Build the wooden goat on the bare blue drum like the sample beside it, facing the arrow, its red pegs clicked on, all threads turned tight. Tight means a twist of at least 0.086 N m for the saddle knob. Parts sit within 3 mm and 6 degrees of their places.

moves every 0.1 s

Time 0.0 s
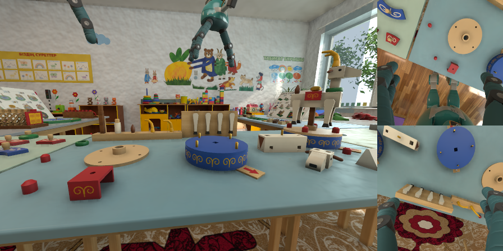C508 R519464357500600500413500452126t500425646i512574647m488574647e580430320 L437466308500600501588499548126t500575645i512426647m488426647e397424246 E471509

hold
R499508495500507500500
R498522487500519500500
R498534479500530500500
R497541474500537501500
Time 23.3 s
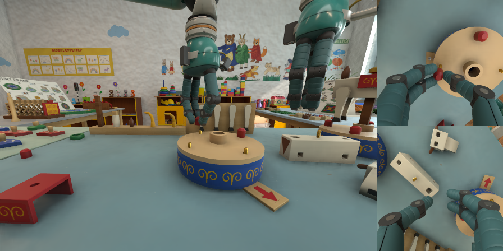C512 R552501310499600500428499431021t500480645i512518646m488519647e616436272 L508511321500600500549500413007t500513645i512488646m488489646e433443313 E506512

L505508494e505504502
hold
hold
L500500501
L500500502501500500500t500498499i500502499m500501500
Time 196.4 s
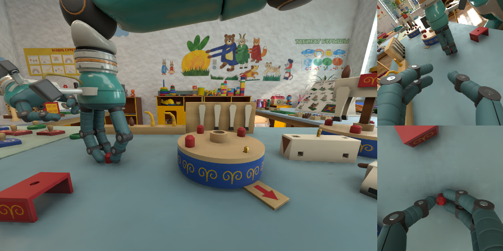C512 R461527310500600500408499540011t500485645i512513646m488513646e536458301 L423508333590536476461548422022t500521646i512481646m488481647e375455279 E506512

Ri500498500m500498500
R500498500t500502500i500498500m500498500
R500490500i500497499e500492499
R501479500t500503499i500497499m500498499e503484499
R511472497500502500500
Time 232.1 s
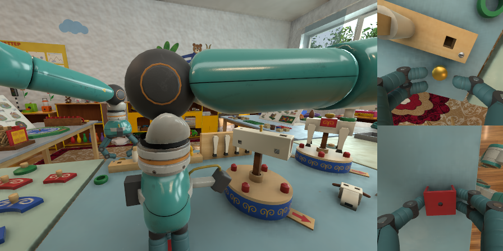C512 R492554289499600500522500402045t500468645i512531647m488531646e567489294 L436554373501600501412501453033t500526629i512475631m488475631e410480304 E506512

Rt500517495i500487497m500487497
R500498500t500502500i500498500m500498500
R500489500t500506499i500495499m500495499
R501478501500501500500t500509498i500492499m500492499e501484504
R504467504500505500500t500509498i500493499m500493499
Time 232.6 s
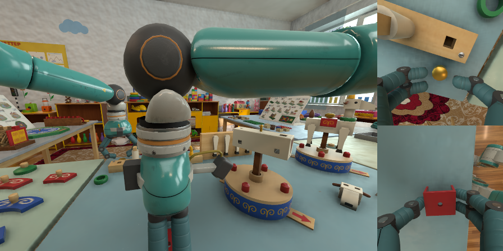C512 R492547289499600500520500402041t500470645i512529646m488529646e567486295 L436554373501600500412501453033t500526629i512475631m488475631e410479304 E506512

R508458507500509500500
R513450510500513500500t500507499i500495499m500495499
R517445513500517499500t500506499m500496499
R518442513500519499500t500505499i500496499
R518442514500519500500t500504500i500497500m500497500
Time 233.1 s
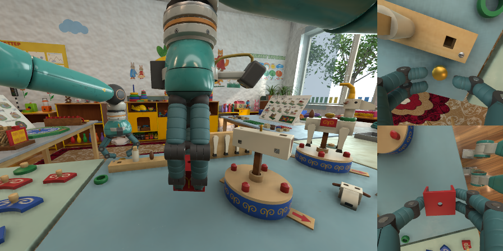C512 R500517296499600501491501400042t500470645i512529646m488529646e574470296 L436554373501600501412501453033t500526629i512475631m488475631e410479304 E506512

R520444516500520500500
R524449519499521500500m500498500e521459491
R533463526499521500500t500503499i500498499e527463487
R542477533500521500500t500502499e532480485
R547494537500520499500m500499499e532497486
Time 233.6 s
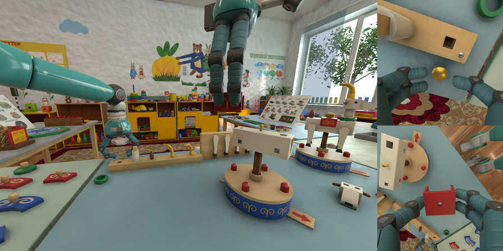C513 R518501307499600500453500412043t500469646i512530646m488530647e588457288 L436559371501600501412501453033t500526629i512475631m488475631e409484302 E506512

R548506538500519499500t500502500i500499500m500499500e529505487
R546517536500519500500t500503499i500498500m500498499e526510488
R542523533501518500500t500506499i500496500m500496500
R531525525501513499500
R519522515500508499500
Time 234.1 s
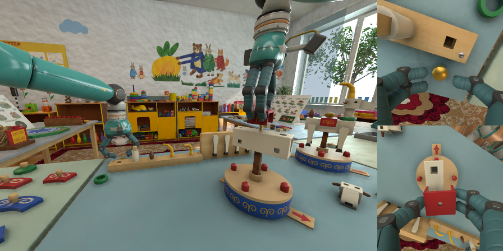C513 R540511324500600500428500430042t500470645i512530647m488530647e600462282 L435558371501600501412501453033t500526629i512475631m488475631e409484302 E506512

R508514507t500504499
R502505502501501500500t500503499i500497499m500497499
R500500500t500502499i500498499m500498499
Rt500502500
Ri500498500
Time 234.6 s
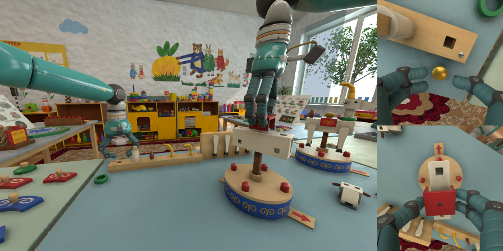C513 R541514325500600501427500432043t500469645i512530646m488530646e602464281 L435558371501600501412501453033t500526629i512475631m488475631e409484302 E506512

R500501499501500501500t500506499i500496499m500496499
R500503498502500503500t500507499
R500506499t500506499
R500509500t500505499i500497500
R499511500t500504499m500497500
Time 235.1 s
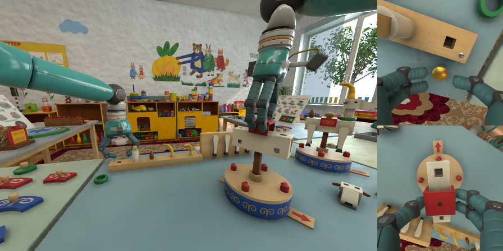C513 R541517325497600502427499432042t500470646i512530646m488529646e603466280 L435558371501600501412501453033t500526629i512475631m488475631e409484302 E506512

R499511500t500503499i500498500m500498500
R500510500
R501510500t500502500m500498500
R500506500
Rt500503500m500497500
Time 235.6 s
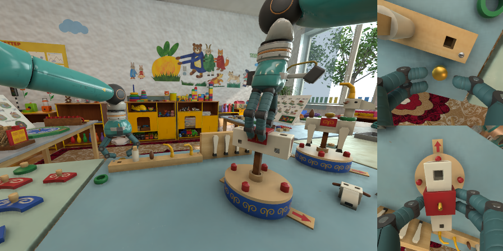C513 R541521325497600502427499432043t500469646i512530647m488530647e604468280 L435558371501600500412501453033t500526629i512475631m488475631e409484302 E506512

hold
Rt500503499m500498499
Rt500502500i500499500m500499500 L500501500
Rt500501500 L500506500
Rt500499500i500501500m500501500 L501511500t500499500
Rt500498500i500502500m500502500 L501512500500500501500t500497499i500502499m500502499
R500499500t500496500i500504500m500504500 L500511500t500496500i500503500m500503500
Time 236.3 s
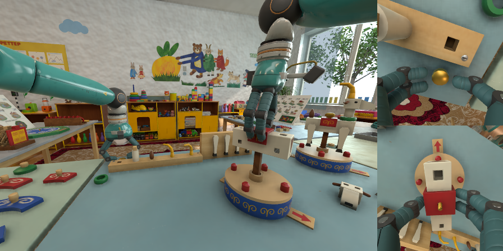C513 R541521325497600502427499432045t500468646i512531647m488531647e604468280 L436562371500600500412500453032t500525629i512475630m488475631e410486302 E506512

R500493500t500495500i500505500m500505500 L500507500t500495500i500505500m500505500
R500486500
R500484500 Li500505500m500505500
R503485499 Lt500498500i500505500m500505500
R515482498e509487492 Lt500498500i500505500m500505500
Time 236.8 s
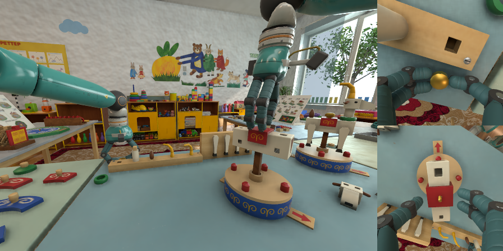C513 R541515325497600502427500432054t500464646i512535647m488535647e604465280 L436564371500600500412500453021t500520629i512482630m488482630e411487302 E506512

R530479495 L500498500t500497500
R546484492499500499500 L500489500t500499499i500502499m500502499
R556491490 L502478500t500494496i500505497m500505497
R560499489499500499500 L510470499500502500500t500489493i500509495m500509495
R558505490499500499500 L519464499500505500500t500490495i500508496m500508496
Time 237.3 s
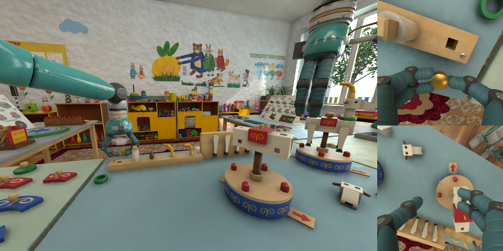C513 R567508321498600502427500432055t500464646i512535647m488535647e619461266 L437555371500600501411500454015t500518628i512485629m488485630e409483302 E506512

R547509492499500499500e521497471 L530460499500507500500t500490496i500509497m500509497
R533509494499500499500 L539457498500509500500
R517505497 L542456497499510500500i500509496m500509496
L542457497499510500500t500492496i500508496m500508496
R500500501 L544458497500511500500t500494497i500506497m500506497
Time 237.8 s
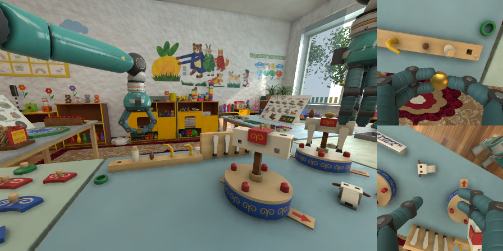C513 R582511318499600500427499432055t500464646i512535647m488535647e625461256 L458532369500600500405500469014t500517628i512485630m488486630e418472306 E506512

L546461494500511500500t500495498i500505498m500505498
R500500500 L550469490500510500500t500496498m500504498
L553478486500511500500i500504498
L555487481500511500500t500496499
L556494478500510499500t500497499i500503499m500503499e531493502
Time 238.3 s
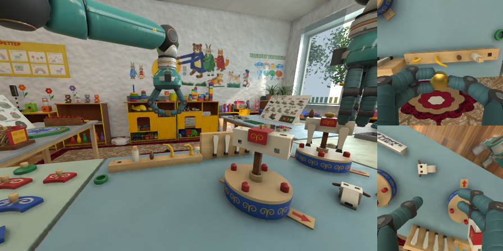C513 R582511318499600500427500432055t500464646i512535647m488535647e625461256 L486517362500600501400500490015t500518629i512485630m488485630e434464308 E506512

L556499476500510499500
L555499475500510500500
L553499472500510500500
L552496469500510499500
L550496466500510499500
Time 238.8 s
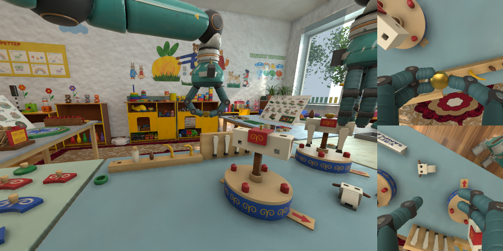C512 R582507321499600500427500432055t500464646i512535647m488535647e625456259 L517512350500600501400500509016t500519629i512485631m488485631e452458310 E506512

L548495463500510500500t500497499
L545494461500510500500
L541495462500510500500
L531501470500507500500
L521506481500504499500
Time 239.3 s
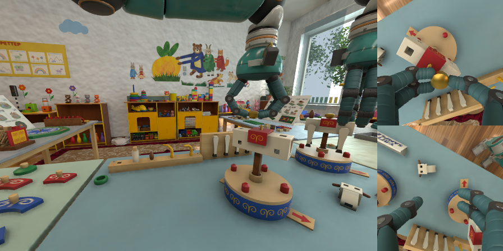C512 R583507321499600500427500432055t500464646i512535647m488535647e625456259 L540510330500600501404500527016t500519629i512485631m488485631e468457305 E506512

L510506491
L502503498499501500500
hold
hold
L501501501501500499500
